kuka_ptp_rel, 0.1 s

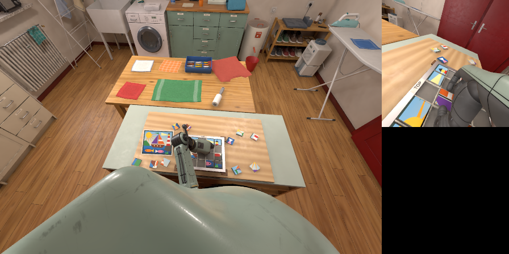R joints -59 4 94 -40 -96 108, 430 311 29, 19 17 -97, 66 -75 0, 27, tips 22 24 129, 22 88 131, 8 53 78, -13 50 70. Torso joints 723. Base. Head 46 55. Camera 80 52 892, 39 41 -82, 72 -69 0

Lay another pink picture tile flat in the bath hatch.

PTP_REL {A1 0.00, A2 0.01, A3 0.33, A4 -0.02, A5 -0.27, A6 -0.22}
GRIP(27.8)
SET_middle({middle_x 0.0, middle_y 0.5, middle_z 1.8})
SET_ring({ring_x 0.0, ring_y -0.4, ring_z 2.9})
